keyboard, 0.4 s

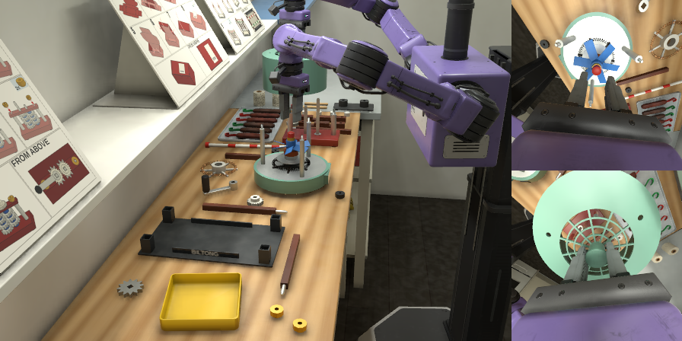R 116 385 1825, 0 100 0, -75 0 67, 35. L 83 502 1478, 0 100 0, -74 0 67, 33. Base. Camera 704, -1 41 91, 100 3 0

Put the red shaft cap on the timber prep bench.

R> x10 L> f40
